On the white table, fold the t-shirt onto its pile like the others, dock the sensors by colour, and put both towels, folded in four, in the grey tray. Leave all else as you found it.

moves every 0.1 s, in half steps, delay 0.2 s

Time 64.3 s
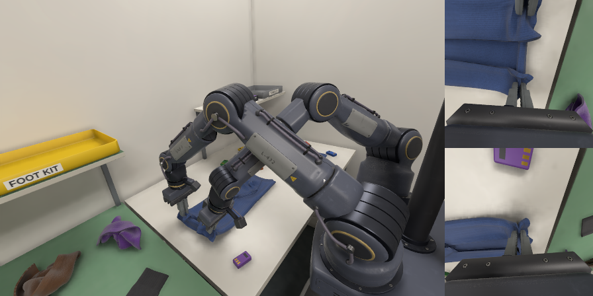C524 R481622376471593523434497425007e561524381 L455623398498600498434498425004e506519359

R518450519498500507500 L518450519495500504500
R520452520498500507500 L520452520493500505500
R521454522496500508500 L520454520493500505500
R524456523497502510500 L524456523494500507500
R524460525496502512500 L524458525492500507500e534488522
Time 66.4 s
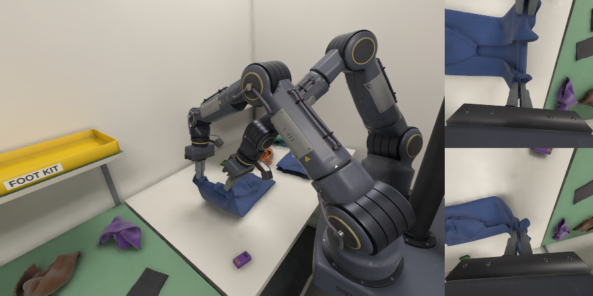C524 R500598398453587517435479427007e590500400 L475599421487598485436480426004e531510375

B501436501
B501438500
B501442500
B501451500
B501462500
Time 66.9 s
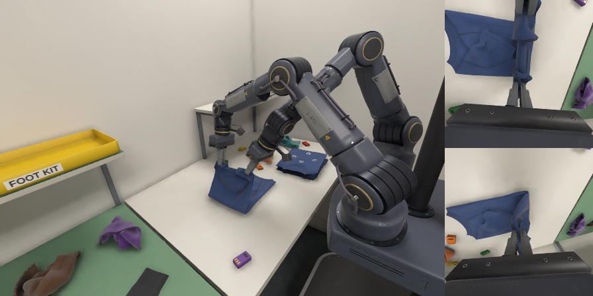C524 R522598422453587517435479427007e611500423 L496599444486598484436479426004e551510398

B501477500
hold
hold
hold
hold
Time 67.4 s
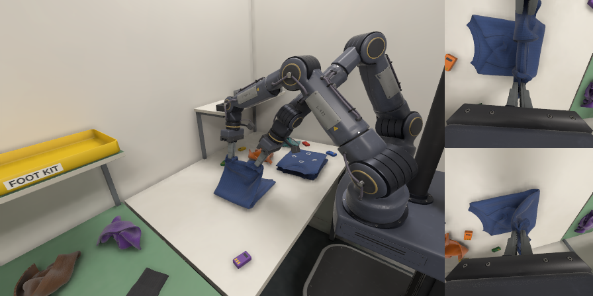C524 R528598430453587517436479426007e618500431 L502599452486598484436479426004e558510407

hold
hold
hold
R505502502498500501500 L503500503
R508504505497500503500 L507504506497500503500
R514510514496500506500 L514512514494500507500
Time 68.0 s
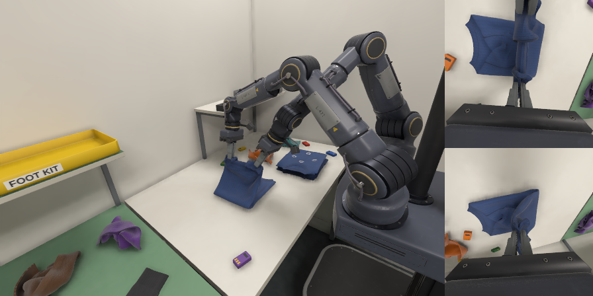C524 R528598430453587517435479427007e618500431 L502599452487598484436479426004e558511407

R518518521494500507500 L518518519492500507500
R522524526490500508500 L522522524490500508500
R523528528489500511500 L523528528489500511500
R522530526489500511500 L523530528487500511500
R522532524489500511500 L522530524489502511500
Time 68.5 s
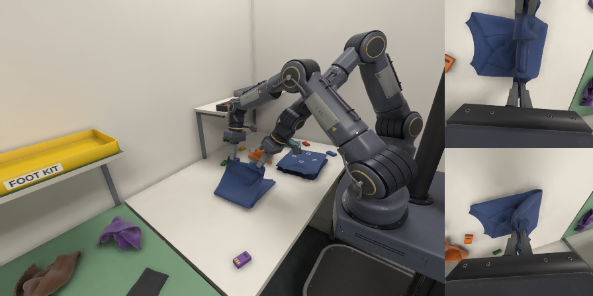C524 R532602434448585512437471428007e619499433 L506603456482596478437471428004e562515414

R521536522488500509500 L520534520491502510500
R520536520490500508500 L520536520491500510500
R518538519492500507500 L518538519492500507500
R517540517492500507500 L517540517492500507500
R516542515492500507500 L516540513492500507500
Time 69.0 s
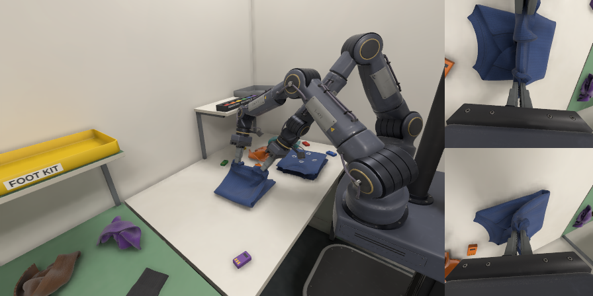C524 R537611440441581504440459431007e616501434 L511612462473591469440459431004e567523424

R516542513494500507500 L516542513492500507500
R512540510494500507500 L513538512494500507500
R510534509496500506500e470526494 L510534509496500506500
R507524506495500504500e477520496 L507524506497500503500
R505514502e484514497 L505514502497500503500
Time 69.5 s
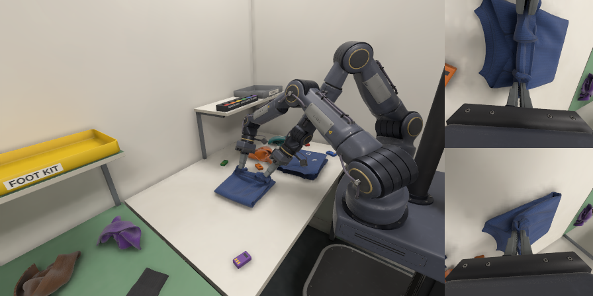C524 R540622444437577499442452434007e608507433 L514623466468588464442452434004e570532431

Re493506503 L502504499
R502502499
hold
hold
hold
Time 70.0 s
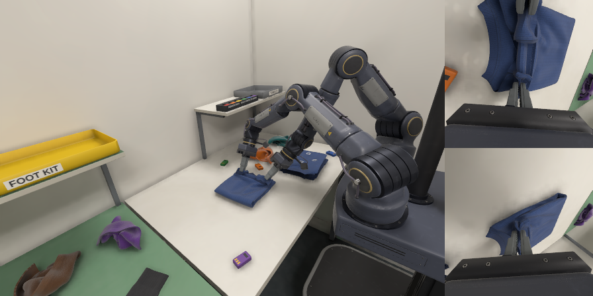C524 R541625445436577497443450435007e607508432 L515626467467586462443450435004e571534433

hold
hold
R501498497
L499498498
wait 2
L502498499
hold
R502500499500500500504 L502498499500500500510
R503500501504500499500 L503500501503500497506
R505502502509500495514 L505502502508500493516
R505502502510500492500 L505502502510500492500
R505500502510500492516 L505502502510500492526
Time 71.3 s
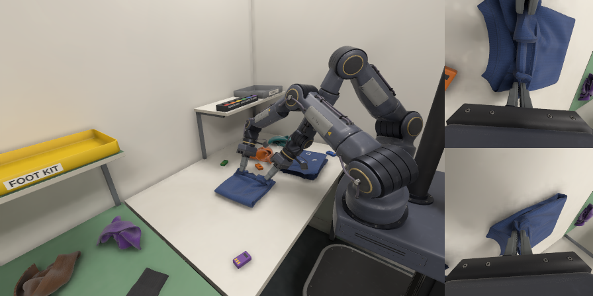C524 R541625445437577499442452434007e607508431 L515626467468588464442452434004e569533432

R504500505510500492500 L506502504510500492500
R506502504510500492500 L506500504510500492513
R505502502508500493500 L505500502508500493500
R504502500506500493503 L504502500506500493500
R503504501510500492500 L504504500510500492500
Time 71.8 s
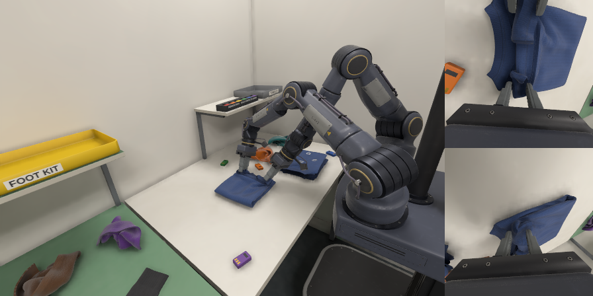C524 R542626446442582506439462430030e607508428 L516627468475592472439462430031e566530429

R503506503513500489500 L503506503513500489504
R505506502516500486500 L503506503516500486500
R508508504518500485503 L507506506517500483500
R506508504520500484500 L506506504520500484500
R509506507520500484500 L508506505520500484500
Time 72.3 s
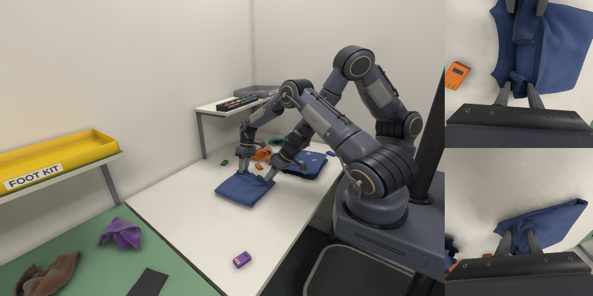C524 R543628447451586514436476427036e607509423 L517628469484597482436476427035e561528424

R517504517516500486500 L516506515516500486500
R525504527513500489500 L525504527513500489500
R536504540510500492500 L536502540510500492500
R543502546508500493500 L542502544508500493500
R539500541506500493500 L541502540506500493500
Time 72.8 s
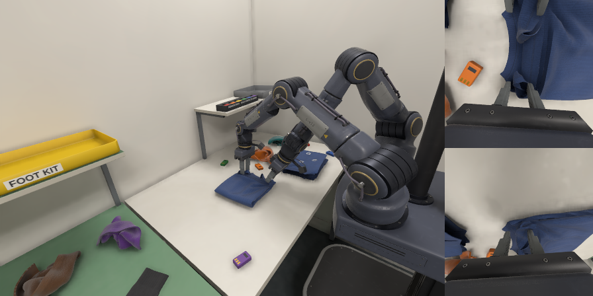C524 R546629451461588527435494425036e606510419 L520630474496600496434494425035e556527421

R528498528505502496504 L528498528505500496505
R512488510 L512486510
R502474499499500498510 L502472499502500499512
R492462490 L494462489
R486460486499500498503 L491460482500500500506
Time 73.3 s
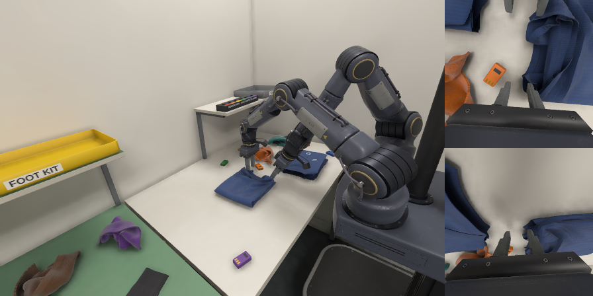C524 R553628459465588531434500425045e608508422 L527629481500600500434500425036e558527422

R478468476499500498500 L482468470
R471476468497500497500e505494526 L476476464
R470486466e497502520 L473486463
R477494472 L479494472
R487498481 L487496481
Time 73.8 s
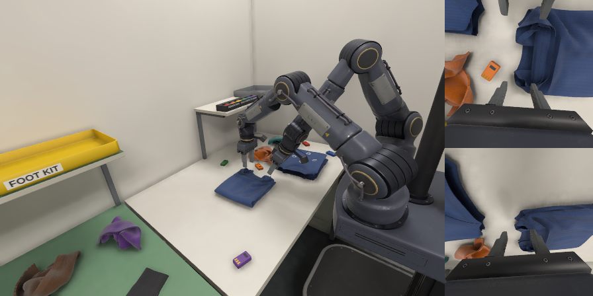C524 R548621453467590529434500425049e612504428 L523621475500600500434500425049e556521416

hold
hold
hold
hold
R507498502 L500498496
R516498503 L496498489500500500493
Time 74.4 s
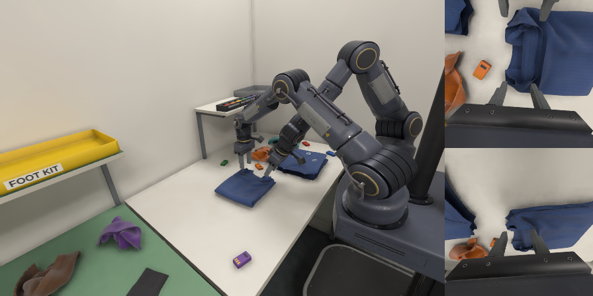C524 R545620450467590529434500425049e611505427 L520621471500600500434500425049e555520415

R527496505 L492496478
R534496505 L488496468500500500485
R538496505 L487496460
R541496506 L486498456500500500492
R539496507 L489498459
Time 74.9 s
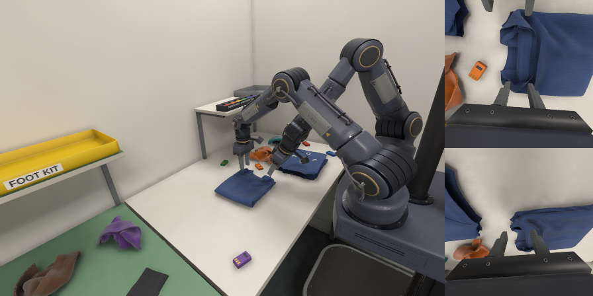C524 R550620451467590529434500425049e615502426 L518621467500600500434500425034e553518411

R539498507 L492498460500500500493
R532498505 L496498461
R520496503 L501502463
R511498502 L505514462
L508524463500500500495
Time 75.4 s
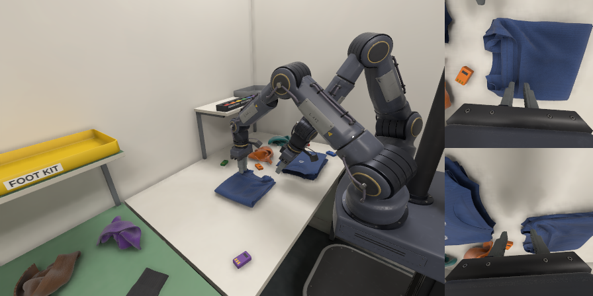C524 R559619453467590529434500425049e619500424 L516620456500600500434500425019e552514405

L508532471
R502498499 L508534482
L516530503
L524522519
L528512530
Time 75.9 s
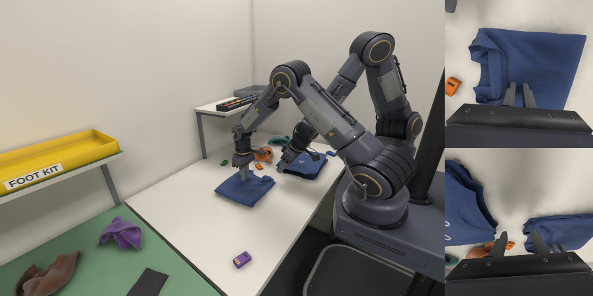C524 R560619453467590529434500425049e619500424 L517628449501600500434500425014e550515405

L529504532
L529500532
L532500533
L532500533
L532498533
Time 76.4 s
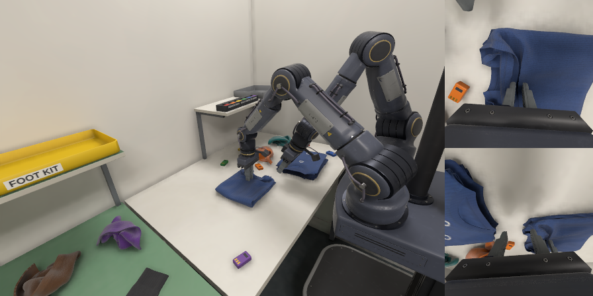C524 R560619453467590529434500425049e619500424 L524630457500600500434500425014e554517410

L532500533
L534502534
L534502534
L536502534
L532500533
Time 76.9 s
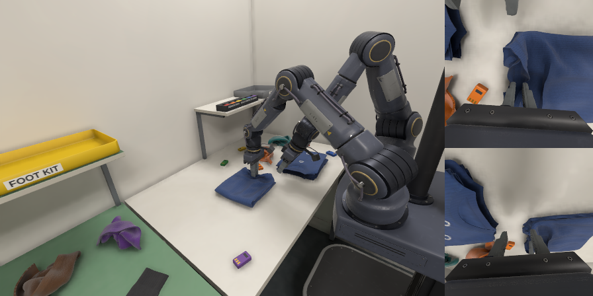C524 R560619453467590529434500425049e619500424 L532631466500600500434500425014e559519416

L530500534501500502503
L521496528
L515486522500500500508
L505474519
L497466516500500500514
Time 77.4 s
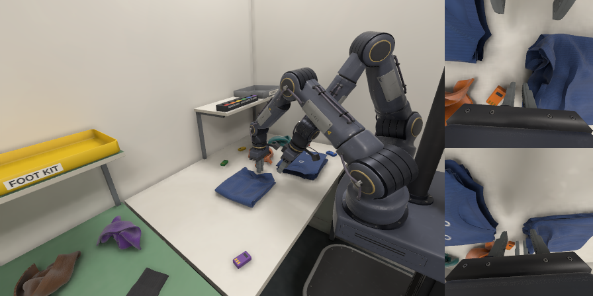C524 R560619453467590529434500425049e619500424 L539631474500600500434500425014e563520420

R495500498 L489468511
R488500496 L482474504500500500507
R477500496 L475480501
R469500497 L468482495500500500507
R466502494 L460486489
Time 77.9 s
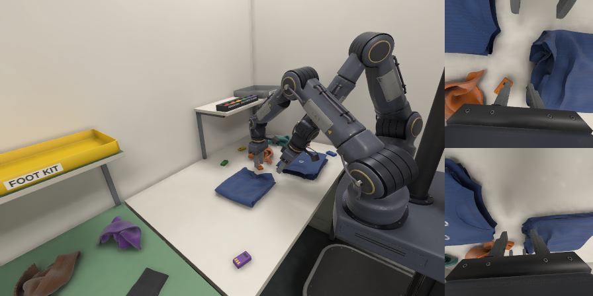C524 R558619453467590529434500425049e617500425 L536624477500600500434500425036e562520419

R463502492 L456486484500500500505
R464500494 L454490481
R466500494 L456494480
R474500495 L468498484
R482500496 L479498489
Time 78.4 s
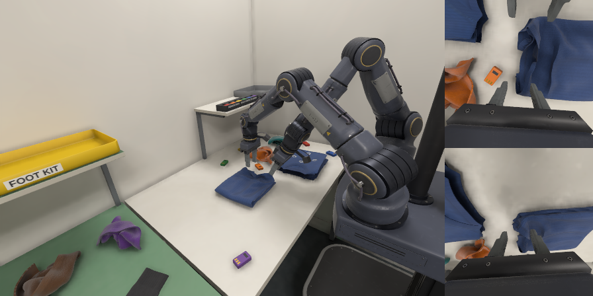C524 R549620452467590529434500425049e613504427 L525621474500600500435500424048e557520416

hold
L499498498501500502503
hold
hold
hold
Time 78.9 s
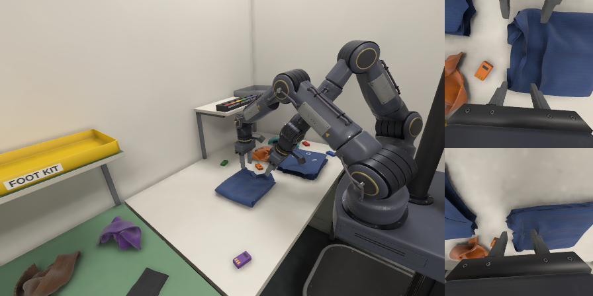C524 R545620451467590529434500425049e611505427 L521621472500600500434500424048e555520415

hold
L502498499
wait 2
R500504500 L502502499500500500497
R500508500498500501497 L501508497498500501496
R498516501496500501500 L500516496497500503500
R498522501495500504500 L500522496495500504497
R498526501495500504500 L503526497495500504500
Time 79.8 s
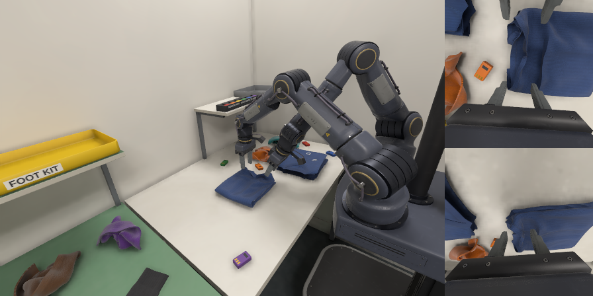C524 R545621451466590528434499425049e610506428 L521622472499600499435499424047e556521416

R498526501495500504500 L501526497497500503500
R500528500 L501528497
R502528499 L501528497499500503500
R501526497501500502500 L501526497
R499524498501500502497 L502524499
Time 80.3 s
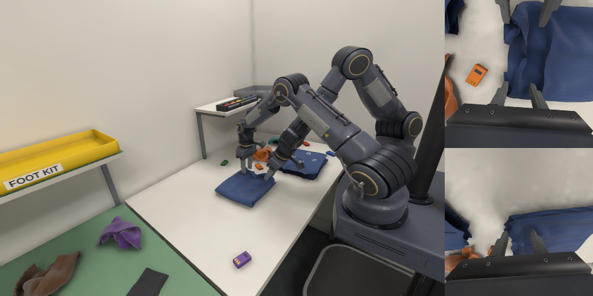C524 R544630451464590525434495425046e606510426 L521630471497600496435495425044e556525419

R502518499 L502518499
R502512499500500500490 L502512499500500500490
R501506497500500500490 L499506498500500500490
R501506497500500500490 L499504496500500500490
R499506498 L498504494
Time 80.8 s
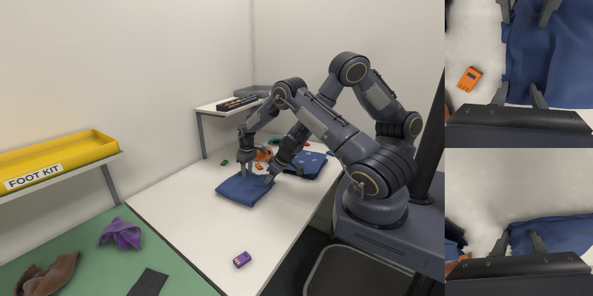C524 R544633451463590525434494425036e603513423 L521634471496600496435494425044e555527421

R501506497501500497496 L498504494499500498490
R501506497 L498504494
R501506497501500497492 L498504494500500500490
R499506496 L497504493
R499506498501500497494 L497504493500500500490
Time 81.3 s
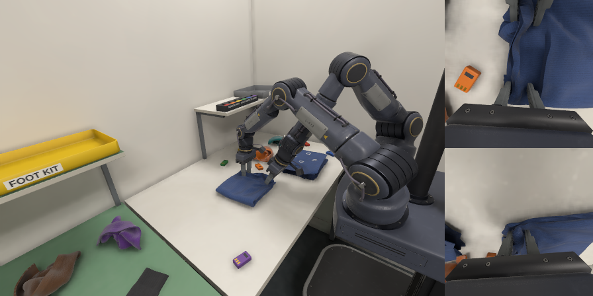C524 R543633450463589525434494425018e603513423 L520634471497600496434495425034e555527420

R499506496 L498504494500500500490
R500506496499500498494 L498504494500500500490
R498506494500500500494 L498504494500500500492
L498506494499500498493
R498506494 L498506494
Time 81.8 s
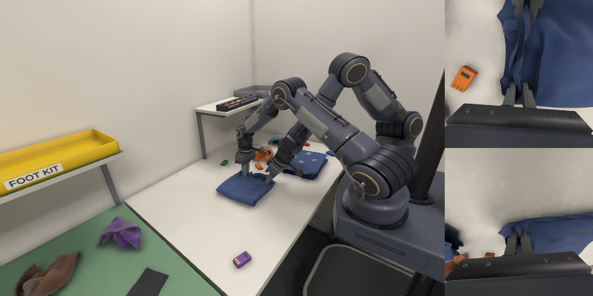C524 R542633449463590525434494425007e603513423 L519634469496600496434494425007e554527419

R498506494 L497504493
hold
hold
L500506496500500500500
hold
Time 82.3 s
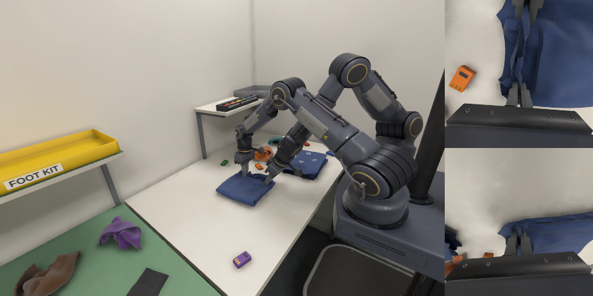C524 R542633449463589525434494425007e603514422 L519634469496600496434495425005e554527419

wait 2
R501504497499500498505 L500502496500500500504
R500502496499500498507 L500500496500500500509
R500500496 L499498496
R500498496500500500510 L499496496500500500515
R501496497 L500494496
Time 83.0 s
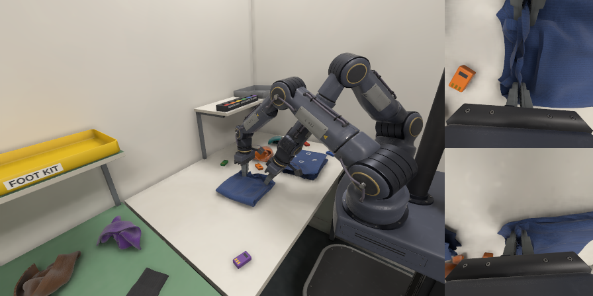C524 R541633448464590525434494425014e603513423 L518633468497600496434495425007e554526419

R501494497 L500492496
R501490497 L501490497498500501500
R501488497498500501505 L502488499498500501506
R502482499 L503482501499500503500
R503480501497500503507 L502478499497500503507
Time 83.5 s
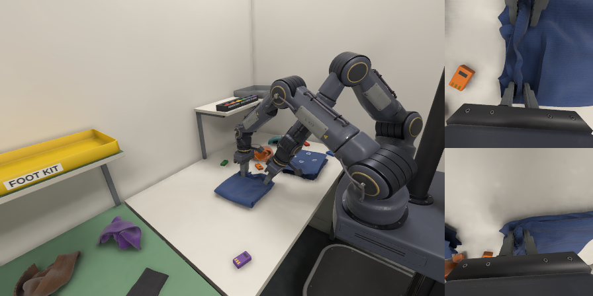C524 R541631448463590525434494425025e604512423 L518632468496600495434494425026e554525418

R503478503497500503500 L503476501495500504500
R506480504497500503510 L504478505495500504509
R507482508497500503500 L509482507497500503500
R511486511495500504504 L512486508497500503504
R511490511 L512490508497500503500
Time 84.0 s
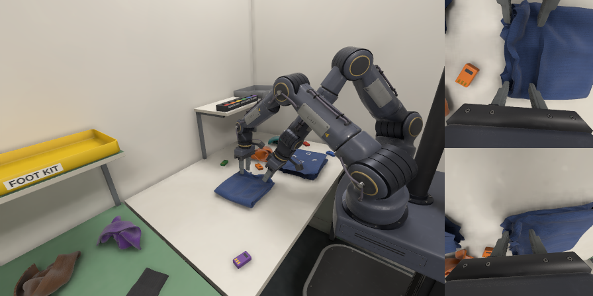C524 R542626449461589522434490425042e607508427 L519627469494600492435490425042e557523419

R508492510 L512494508
hold
R503498501 L503498501
L502498499
hold
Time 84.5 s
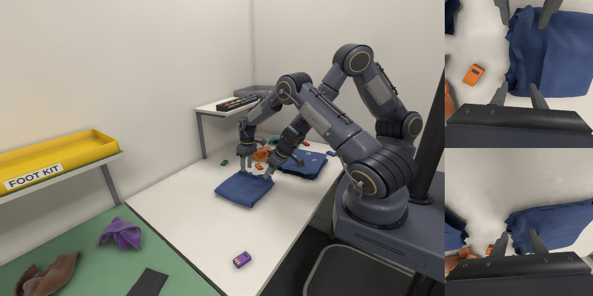C524 R543625451460589521435488425046e609507430 L521625470492599491435488425046e559523420

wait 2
R501502497501500502500 L504500499500500500504
R499504496501500502503 L507504497500500500515
R495508493501500504500 L511508496
R493512494503500503500 L514512497500500500514
R497516493503500503500 L511516496
R499516496 L507518497502500499500
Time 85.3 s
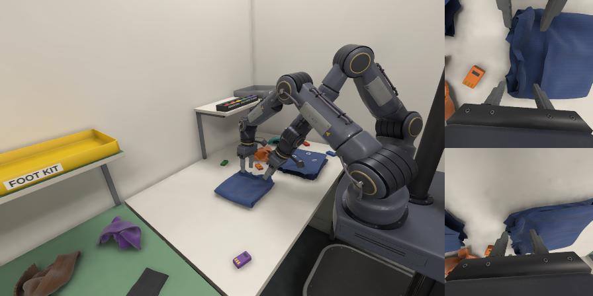C524 R543626450459589521435488425049e607508426 L522627470492599491435488425066e559523420

R501518497501500502500 L504520499
R501518502 L502520499
R503518501 L502522499
R502518499 L500518500
R501514497 L500514500
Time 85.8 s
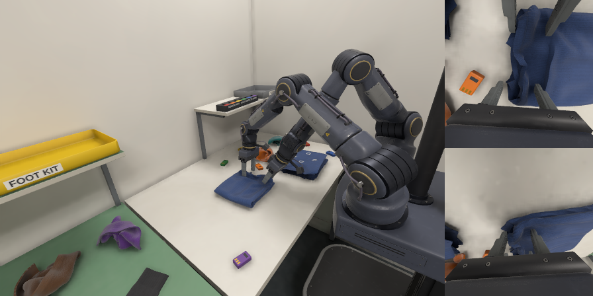C524 R542631450458588523435488425049e604512421 L523632470493599492435489425067e559525421

R501508497500500500494 L502510499500500500494
R501504497 L501504497
R499504496498500501490 L498502494499500503488
R499504496499500503490 L495502493
R498504494497500503490 L495502493498500501490
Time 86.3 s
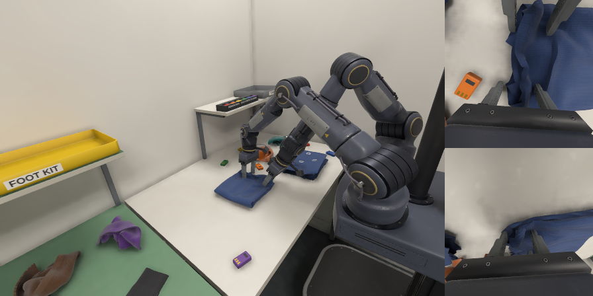C524 R542633449458588523435488425049e603514420 L523634470493599492435489425066e559526422

R499502496496500501496 L495502493498500501500
R499504496496500501490 L497502493496500501490
R498504494496500501490 L497502493497500503490
R498504494497500503500 L498502494499500503494
R498504494497500503500 L497502493497500503500
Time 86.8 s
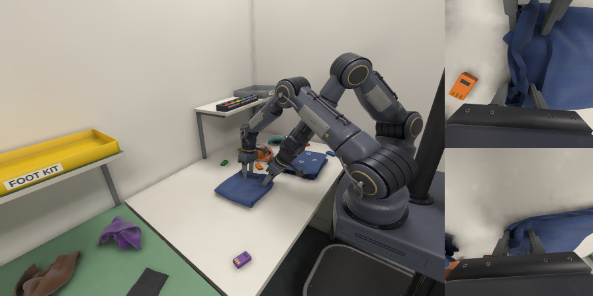C524 R541633449456587521435485426039e603514421 L521634468491599489435486425040e559527423

R499502496497500503492 L497502493496500501493
R498504494494500502500 L495504491494500502500
R499504496494500502497 L495504493495500504494
R499502496495500504500 L497502493496502506500
R500502496495500504495 L497504493495502504492
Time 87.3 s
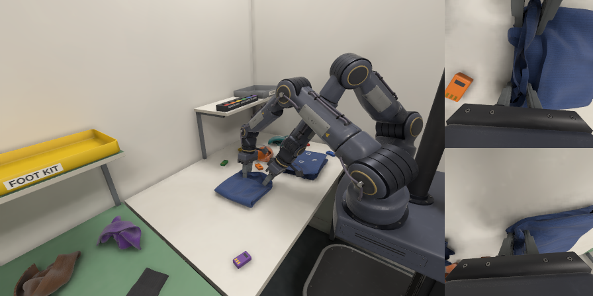C524 R540633447453587518435480426020e603514422 L520634466488598486436481426023e560527424

R500504494493500505500 L495504491491500505500
R498504494494500507492 L495506491490500508492
R498502494492500507492 L497504491491500510492
R500502494490500508500 L497506491492500507495
L497508493493500505495
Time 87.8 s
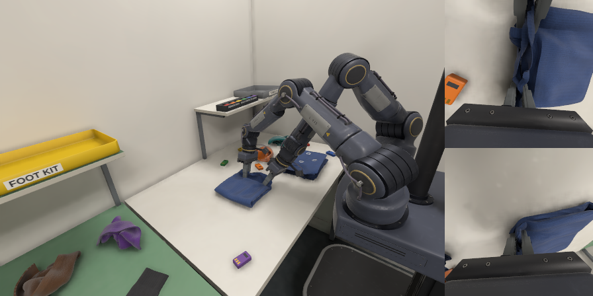C524 R539633447449585514436474427009e602514423 L519634466482596480436473428010e563528426

R500504496
L500508494
hold
hold
hold
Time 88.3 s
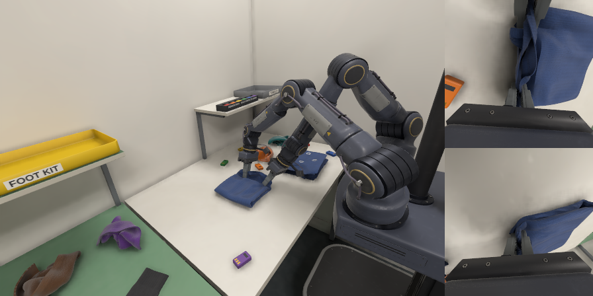C524 R539633446446584511437469429009e602514424 L519634465479595477437469429008e564529427

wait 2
R501500497 L500504496
R501494497501498497500 L500500496501500497500
R503484497504498494500 L500490496503500497500
R503474497506500493500 L500478494506500493500
R503468497506500493500 L500468496508500493500
R501464497508500493500 L500464496508500493500
R501462497510500492500 L501462497508500493500
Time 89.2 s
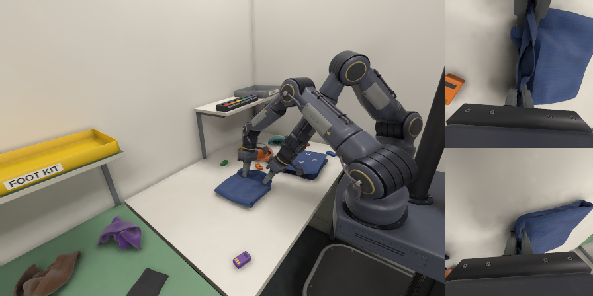C524 R539629446449585513437473428008e606510425 L518631464482596480436473428007e563525423

R500462496510500492500 L499462498510500492500
R500464496510500492500e519482512 L499462498510500492500
R501464497510500492500e516484515 L499462496510500492500e491478476
R499468498508500493500e514486510 L499466498508500493500
R500470496508500493500e511490507 L499468496508500493500
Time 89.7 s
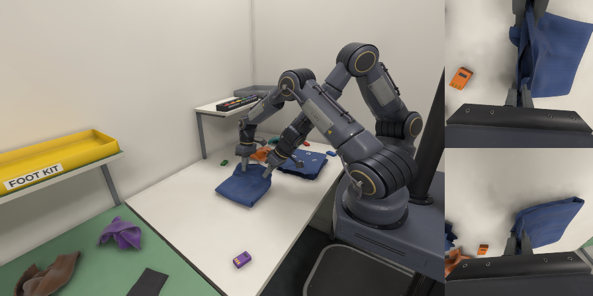C524 R539620445455587520435484426008e611505427 L518621464489599488435484426007e560518416

R500478496506500493500e508494504 L499476496506500493500
R501484497e503496503 L499484498505500496500
Re501500502 L502492499
hold
hold
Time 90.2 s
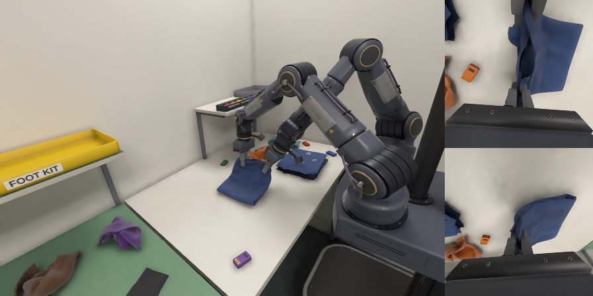C524 R538614445460588524435491425008e613503427 L517615463494600493434491425007e558515412

hold
hold
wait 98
R502492499 L502494499
R502480499e499484503 L502482499e499486503
R502466499e496468501 L503464501e499468503
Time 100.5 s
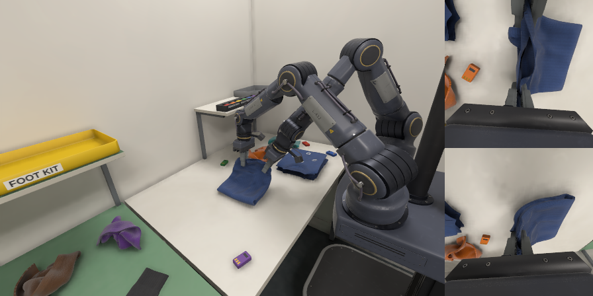C524 R539614445460588524435491425008e614503427 L517615463494600493434491425007e559515412

R502452499e499454503 L503450501e498456501
R503442501e505450507 L502442499e499454498
R502446499e504452505 L500446500e499456498
R502456499e499458503 L502456499e499460503
R502458499e496458501 L502458499e499460503
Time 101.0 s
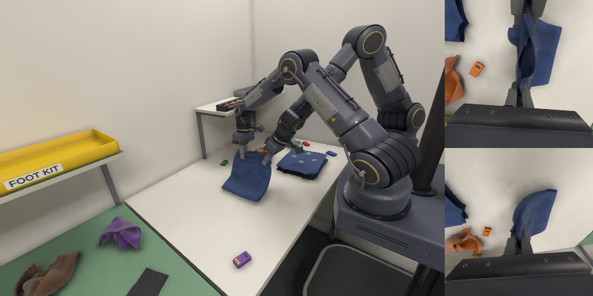C524 R539602445459588524435491425008e615492428 L517603463494600493434491425007e559504411

R502454499e499456503 L502454499e498458501
R502454499e498458501 L503454501e498458501
R502458499e498460501 L502458499e499462503
R502458499e498460501 L502458499e499460503
R504466499e493464498 L502466499e497464503
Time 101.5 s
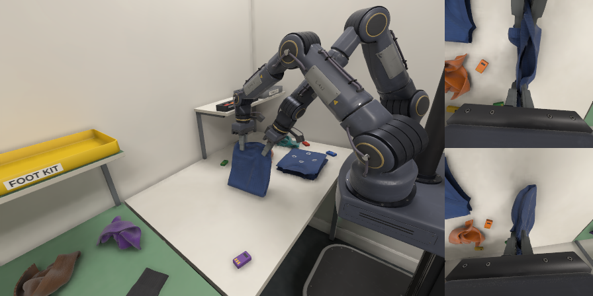C524 R538591445459588524435491425008e614481428 L517592463494600493434491425007e559493412

R504480499e490474495 L502480499e496476506
Re493490498
R502498499
hold
R502496499
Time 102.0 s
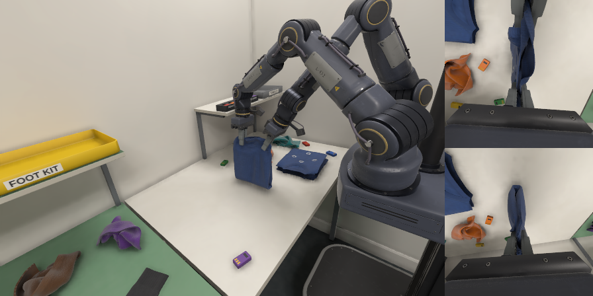C524 R539587445460588524435491425008e613476427 L517588463494600493434491425007e559488412

hold
hold
R502490499502500499500 L503490501502500499500
R504482500504500499500 L503482501503500497500
R507466502505500496500 L505466502505500496500
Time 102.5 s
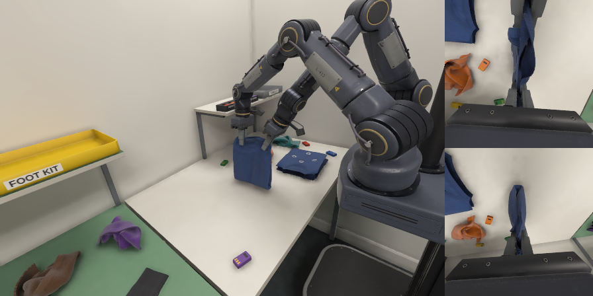C524 R538587445460588525434491425008e614475427 L517588463494600494434491425007e559487412

R510454503508500493500 L508454504507498495500
R512444504510500492500 L513444506508500493500
R517446506510500492500 L515446507510500492500
R520456508510500492500 L516454509510500492500
R524468506509500495500 L521468509508498493500
